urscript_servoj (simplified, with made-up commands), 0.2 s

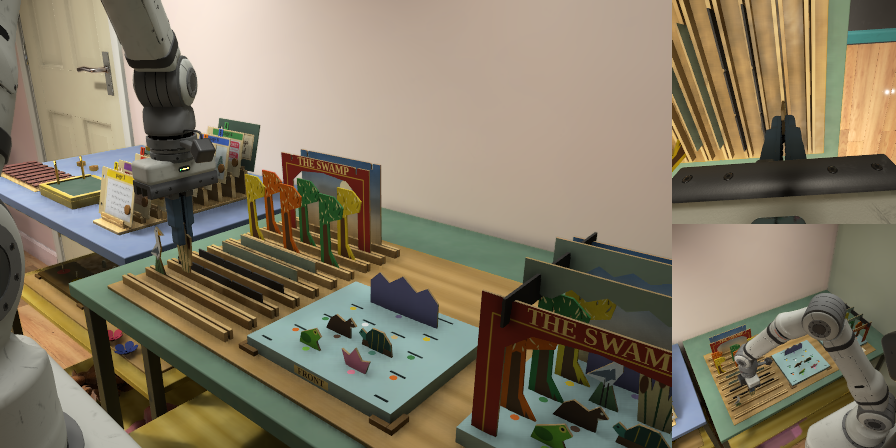R joints -40 29 114 0 37 128, 429 310 104, 0 1 -100, -100 -3 0, 3. Torso joints 475. Base. Camera 21 -421 411, 67 66 -34, 70 -71 -1
servoj([-0.6974, 0.5012, 1.9851, 0.0038, 0.6487, 2.2357])
rq_move(249)
set_torso([0.475])
set_base([0.000, 0.000, 0.0000])

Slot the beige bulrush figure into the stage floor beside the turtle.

servoj([-0.6072, 0.4529, 2.0251, 0.0039, 0.6603, 2.1457])
rq_move(254)
